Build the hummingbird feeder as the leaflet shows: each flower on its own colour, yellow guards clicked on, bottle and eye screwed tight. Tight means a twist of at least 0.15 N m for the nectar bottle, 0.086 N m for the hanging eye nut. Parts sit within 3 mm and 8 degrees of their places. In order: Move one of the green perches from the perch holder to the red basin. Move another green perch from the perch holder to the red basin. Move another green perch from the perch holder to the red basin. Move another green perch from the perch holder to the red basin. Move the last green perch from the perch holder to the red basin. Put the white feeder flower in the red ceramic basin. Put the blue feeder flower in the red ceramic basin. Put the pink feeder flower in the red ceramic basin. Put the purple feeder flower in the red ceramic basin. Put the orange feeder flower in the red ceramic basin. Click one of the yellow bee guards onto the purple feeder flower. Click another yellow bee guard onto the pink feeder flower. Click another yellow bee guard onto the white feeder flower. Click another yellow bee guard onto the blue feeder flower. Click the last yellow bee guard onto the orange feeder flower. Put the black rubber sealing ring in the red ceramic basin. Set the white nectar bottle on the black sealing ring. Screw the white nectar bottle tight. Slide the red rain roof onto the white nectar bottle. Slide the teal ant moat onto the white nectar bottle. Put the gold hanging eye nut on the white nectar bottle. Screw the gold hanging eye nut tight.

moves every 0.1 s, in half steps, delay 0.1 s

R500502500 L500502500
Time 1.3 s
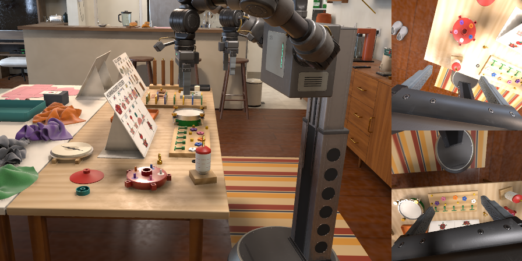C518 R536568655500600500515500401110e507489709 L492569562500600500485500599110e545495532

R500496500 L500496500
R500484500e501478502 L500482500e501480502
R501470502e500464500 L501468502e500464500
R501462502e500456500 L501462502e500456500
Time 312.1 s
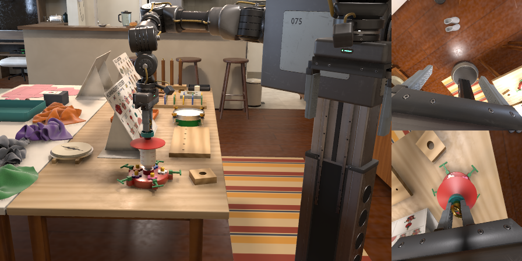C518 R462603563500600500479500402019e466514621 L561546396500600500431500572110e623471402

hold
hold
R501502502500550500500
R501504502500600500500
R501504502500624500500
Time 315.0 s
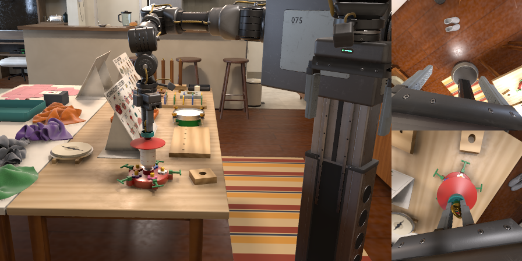C518 R462603563499600500540500408019e466516621 L561546396500600500431500572110e623471402

R501504502500530500527
hold
hold
hold
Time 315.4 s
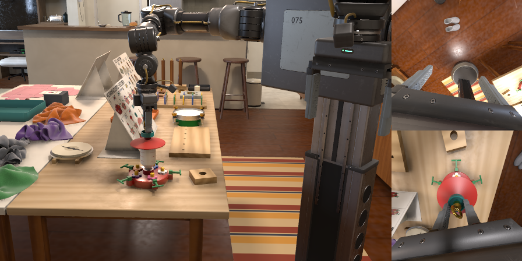C518 R461603563499600500527500404046e466516621 L561546396500600500431500572110e623471402

hold
hold
R503500501500492500500
R503500501500452500500e490494487
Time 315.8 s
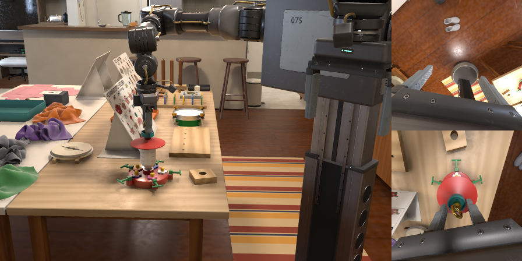C518 R462603563499600500529500404046e466516621 L561546396500600500431500572110e623471402

R503500501500408500500
R501500502500382500500
R501500502500376500500
R503500501500378500500e491496489
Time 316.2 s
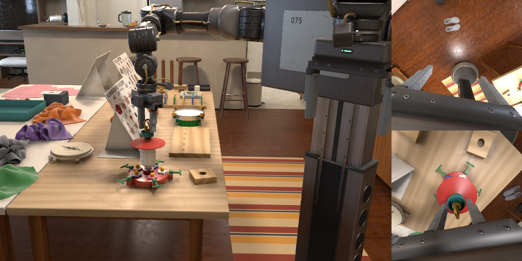C518 R461603563500600500586500449046e466516622 L561546396500600500431500572110e623471402

R504502503500378500500
R501502502500376500500
R501502502500378500500
R501500502501376502500e490494487
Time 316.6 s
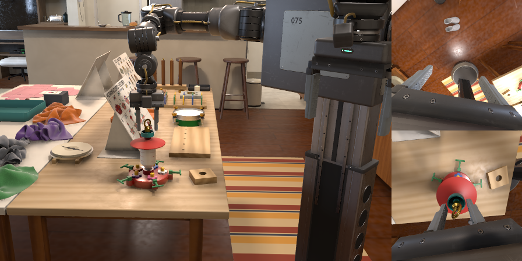C518 R462603563500600500594500533046e466516622 L561546396500600500431500572110e623471402

R503500501501376502500
R503500501500376500500
R503502501500386500460
R501502502500426500460
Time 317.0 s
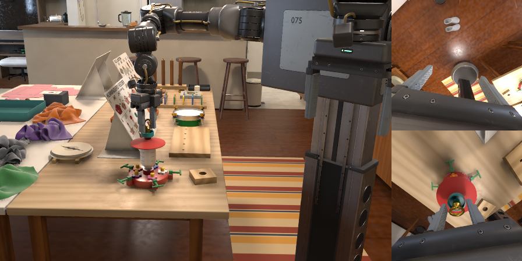C518 R462603563500600500546500589046e466515621 L561546396500600500431500572110e623471402

R501502502500468500460
R502500503500494500465
R501502502
hold
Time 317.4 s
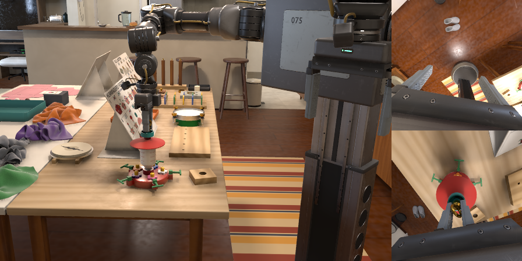C518 R462603563500600500524500597019e466516621 L561546396500600500431500572110e623471402

hold
hold
R501504502500542500500
R501504502500584500500e493498488
R501506502500604500500
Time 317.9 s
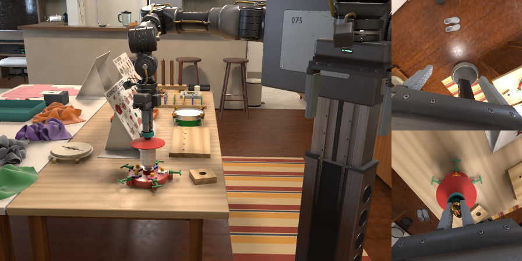C518 R462603563500600500550500587019e466516621 L561546396500600500431500572110e623471402

R501506502500606500500
R501506502500606500500
R501506502500604500500e493498488
R502506503500592500500
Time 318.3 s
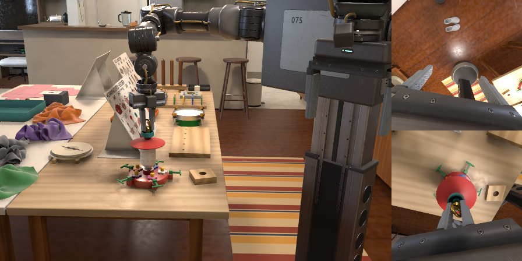C518 R462603563500600500595500531019e466516621 L561546396500600500431500572110e623471402

R502506503500580500500
R502506503500560500500
R502506503500544500500
R502506503500524500500
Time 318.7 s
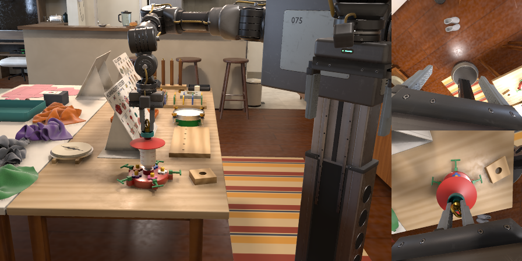C518 R461603563499600500599501488019e466516621 L561546396500600500431500572110e623471402

hold
hold
R502504503499504498527
R502500503
R504488503
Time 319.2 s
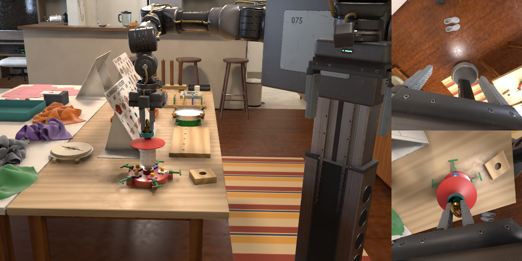C518 R461603563499600500599500484019e466516621 L561546396500600500431500572110e623471402

R504474503e494482490 Le487504501
R503460501e496472489
R503454501e496466489
R503444501e498462488
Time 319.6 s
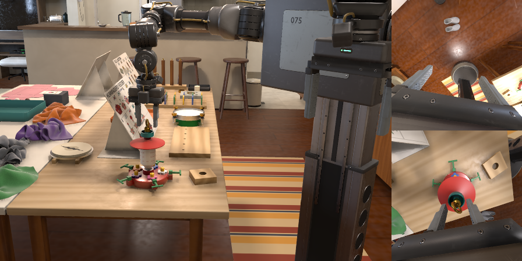C518 R461597563500600499599500483046e466511622 L561546396500600500431500572110e623471402

R500432500e498454485
R494418494e497448483
R489414485e496432472
R484430475e492430457
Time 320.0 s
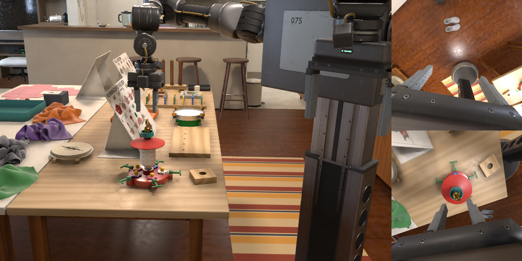C518 R461582562500600499599500483046e467501622 L561546396500600500431500572110e623471402

R477452467e489438447
R478476469e488454450
R482490476e489468456
R491498489
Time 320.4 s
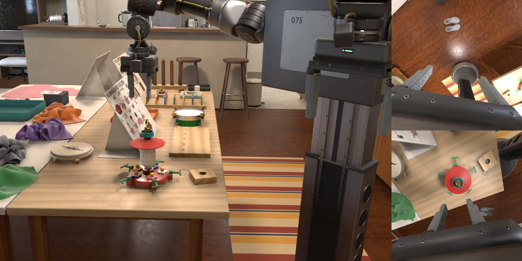C518 R456573555500600500599500483046e466492615 L561546396500600500431500572110e623471402

hold
hold
hold
hold
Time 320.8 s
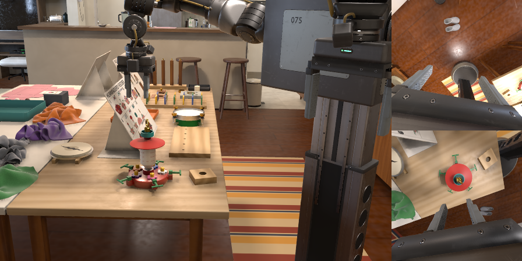C518 R455573554500600499599500483046e466491615 L561546396500600500431500572110e623471402

hold
hold
hold
hold
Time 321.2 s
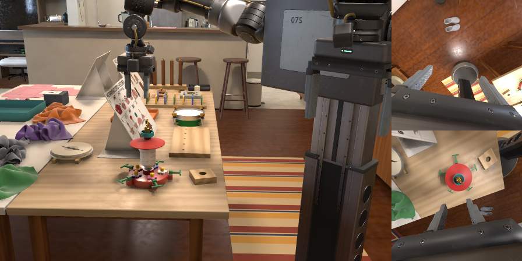C518 R455573554500600500599500483046e466491615 L561546396500600500431500572110e623471402

hold
hold
hold
hold
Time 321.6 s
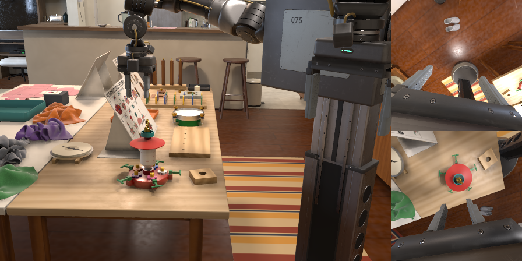C518 R455573554500600499599500483046e466491615 L561546396500600500431500572110e623471402

hold
hold
hold
hold
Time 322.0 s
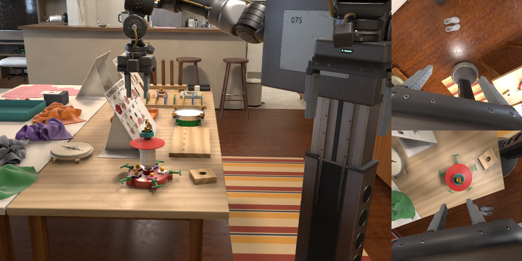C518 R455573554500600500599500483046e466491615 L561546396500600500431500572110e623471402

done
